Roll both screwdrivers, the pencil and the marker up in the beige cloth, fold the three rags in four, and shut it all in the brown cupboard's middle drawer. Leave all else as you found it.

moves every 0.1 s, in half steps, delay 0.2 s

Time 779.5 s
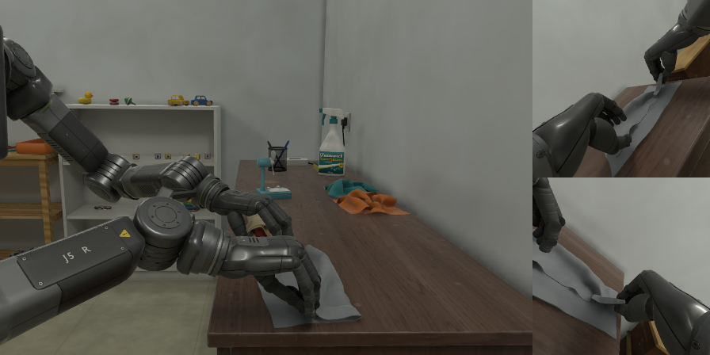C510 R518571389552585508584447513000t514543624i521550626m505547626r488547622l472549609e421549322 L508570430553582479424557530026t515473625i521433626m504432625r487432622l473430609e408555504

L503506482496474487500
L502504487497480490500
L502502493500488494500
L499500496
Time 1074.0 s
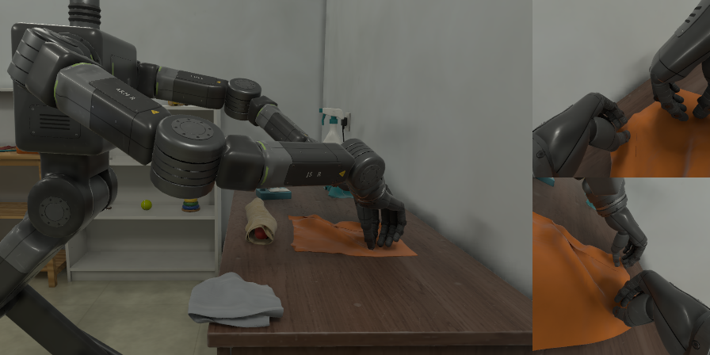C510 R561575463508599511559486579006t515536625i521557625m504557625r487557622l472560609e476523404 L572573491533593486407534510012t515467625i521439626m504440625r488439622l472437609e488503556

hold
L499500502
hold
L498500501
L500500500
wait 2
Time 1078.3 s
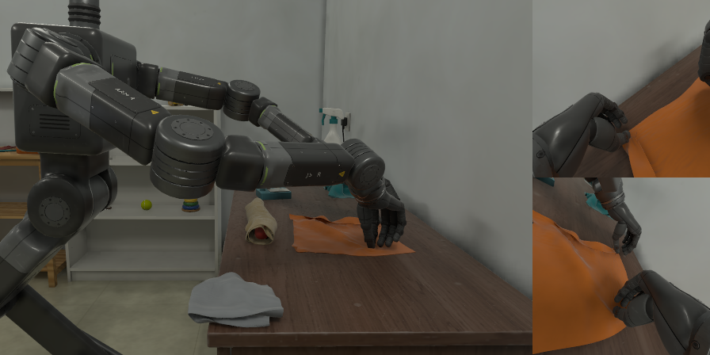C510 R561575463508599511559486579006t515537624i521557625m504557625r487557622l472560609e476523404 L579574509533593486407535510012t515467624i521439626m504440625r488439622l472437609e487504566

L507502525
R498502501 L507500525
L507500525
L507500525
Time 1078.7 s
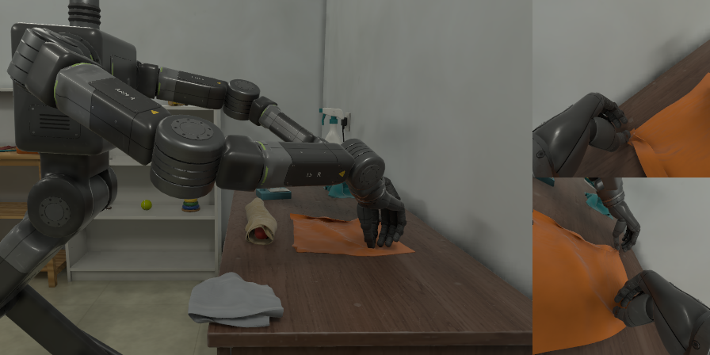C510 R561575463508599511559486579006t515536624i521557625m504557625r487557622l472560609e476523404 L580574513532594486406534510013t515467624i521439626m504440625r488439622l472437609e486504567

L507500523
L504500522t498502501
L503500518
L502500514
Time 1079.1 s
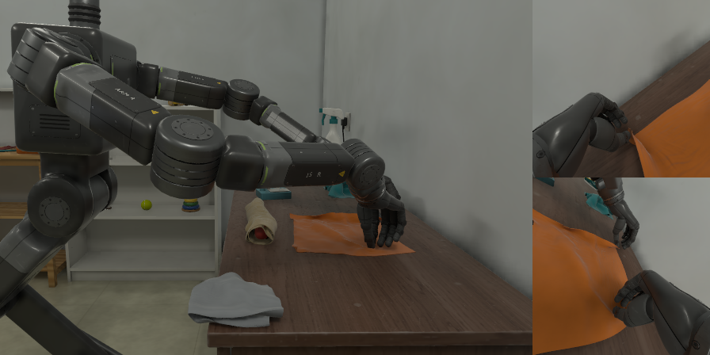C510 R561575464508599511559486579006t515536624i521557625m504557625r487557622l472560609e476523404 L582574516532594486406534510013t515468625i521439626m504440625r488439622l472437609e486504569

R498500501t499496501 Lt498502500
Lt497501500
R498502501
Lt497501500
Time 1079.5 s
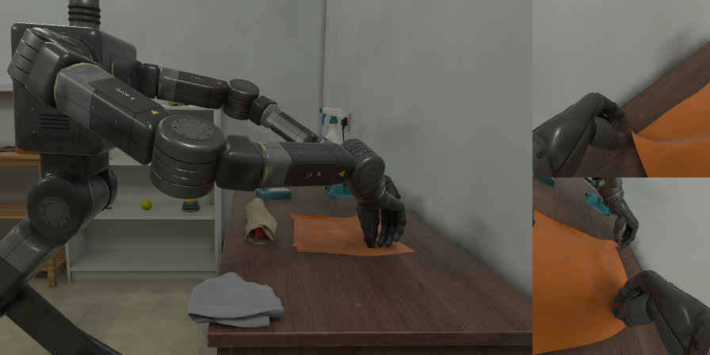C510 R561575464508599511559486579006t515536625i521557625m504557625r487557622l472560609e476523404 L582574518532594486406534510012t515467625i521439626m504440625r488439622l472437609e486504570

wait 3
R498498499t500491500i500505500m500506500r500506500l500506500 L502496506t497507499i500495500m500495500r500495500l500495500
R498492499500498500500t500484500i500511500m500512500r500511500l500509500 L503492510t497514499i500490500m500489500r500491500l500490500
R497482497t500476499i500516500m500514500r500516500l500515500 L507484517498500499500t498521499i500485500m500485501r500488500l501487500
R497470497500500500500t500472498i500518500m500515500r500517500l500516500 L505474517t500520499i500483500m500484500r500486500l500486500
R495462497500508500500t500481499i500518500m500517500r501513500l500518500 L498466513501500502500t502517500i500482500m500483500r500482500l500482500
R493460498501516502500t500488500i500517500m500518500r500517499l501514500 L487460506502498506500t502511501i500485500m500485500r500486500l500486500
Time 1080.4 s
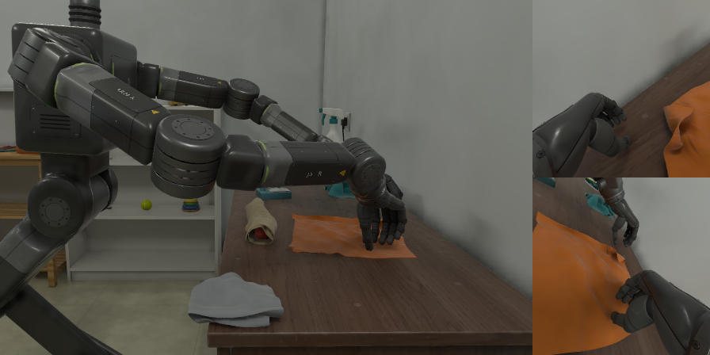C510 R561572463508599511559487580044t515514624i521573626m504572625r487574622l472575609e476522403 L584572520533593485407534510046t513486624i521424626m504425626r487427622l473424609e486502571

R491464498499524502500t500496501m500513500l501509500 L477458498502498508500r500488499
R491464496499526504500t500499501 L471460494503498510500t501502500l500497499
R489464499499528504500r500503500l500504499 L466460491503500512500l500497499e502448506
R491464496499530504500t500501500 L467460493503498512500r500499500e499446504
